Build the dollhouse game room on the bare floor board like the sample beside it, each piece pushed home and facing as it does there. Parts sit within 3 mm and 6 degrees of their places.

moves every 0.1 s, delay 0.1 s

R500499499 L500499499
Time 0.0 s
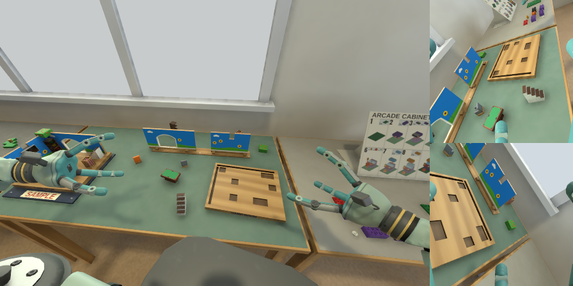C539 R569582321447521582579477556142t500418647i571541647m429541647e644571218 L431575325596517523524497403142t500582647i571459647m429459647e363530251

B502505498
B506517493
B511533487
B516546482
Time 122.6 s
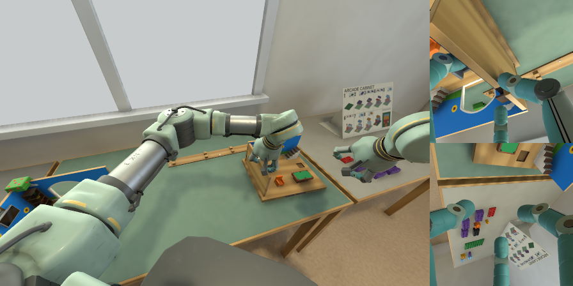C539 R611586341522581555498444583049t500459646i525515647m476514647e638538251 L545604361497593538402505479054t500504645i543475647m457474647e476551339

L438490518510517499500
L429503524510519499500
L427509526509519500500
L427512526509519500500
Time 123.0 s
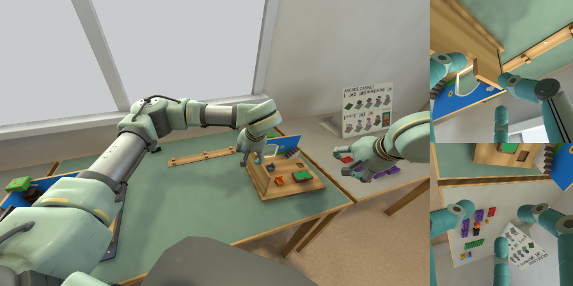C539 R611586341522581555497444583049t500459646i525515647m476514647e638538251 L531597365505589546400508495054t500504644i543475647m456475647e457548342

L427513526508519501500
L427513526508519501500
L427513527507518502500
L427513527506518502500e422514471
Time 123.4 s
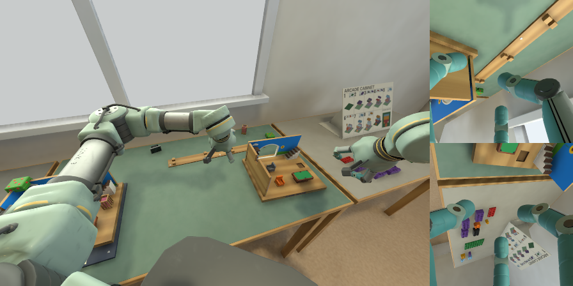C539 R611586341522581555498444583049t500459646i525515647m476514647e638538251 L509601373515584552402507516054t500504644i543475647m456475647e430553340

L427514527505518503500
L427514527504518503500
L427514527504518503500
L427513528503518503500
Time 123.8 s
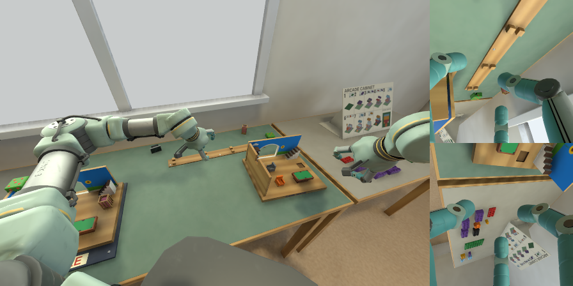C539 R611586341522581555497444583049t500459646i525515647m476514647e639538251 L487606382523582553406503535054t500504644i543475647m456475647e407557330

L427513528502518503500
L428513528501518503500e466498472
L428513529500519503500
L428514529499519504500
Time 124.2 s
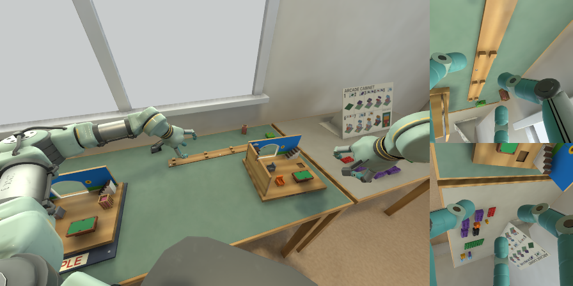C539 R611586341522581555497444583049t500459646i525515647m476514647e639538251 L466610391530582549415500552054t500504644i543475647m456475647e391559319

L428514529499519503500
L429514528498519503500
L431515528497520503500
L434514527496519503500
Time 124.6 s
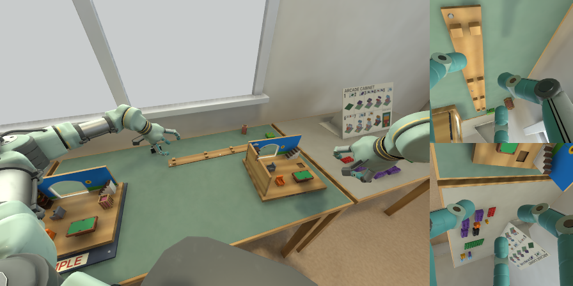C539 R611586341522581555497444583049t500459646i525515647m476514647e639538251 L444615400536584541427498568054t500504644i543475647m456475647e387559315

L441514525496517502500
L449513522497514501500
L462515517498509501500
L474516512
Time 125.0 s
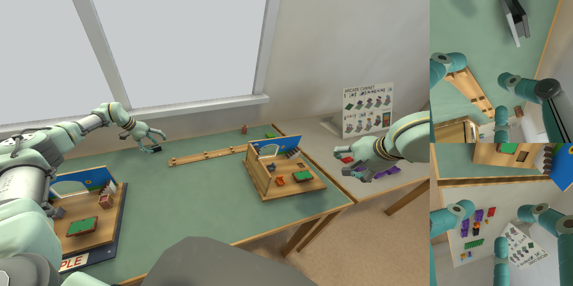C539 R611586341523581555497444583049t500459646i525515647m476514647e639538251 L425620408541586530441500581054t500504644i543475647m456475647e393561320

L486513507500502501500
hold
L498502500
hold
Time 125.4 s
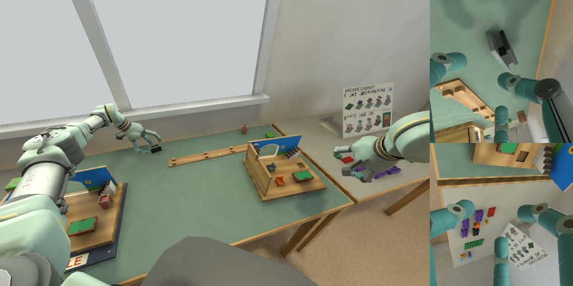C539 R611586341523581555497444583049t500459646i525515647m476514647e639538251 L418625412542587527445501583054t500504644i543475647m456475647e400563326

hold
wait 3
L502497498
hold
hold
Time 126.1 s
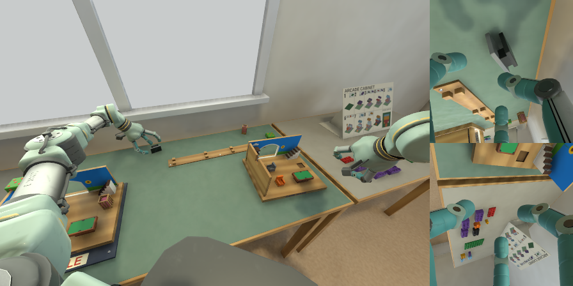C539 R611586341523581555497444583049t500459646i525515647m476514647e639538251 L418625412542587527445501583054t500504644i543475647m456475647e401563326

hold
hold
Lt500514500i485509500m516509499
Lt500513500i487508501m514508501
Lt500515501i487508501m514508501
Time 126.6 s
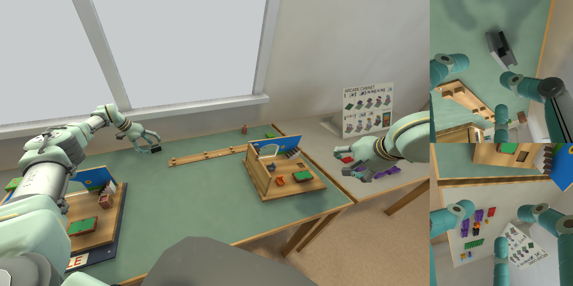C539 R611586341523581555497444583049t500459646i525515647m476514647e639538251 L418625412542587527445501583048t500511645i537478647m463479647e400563326

Lt500519502i487508500m513507500
Lt500520502i488507499m511506499
hold
Li496502499
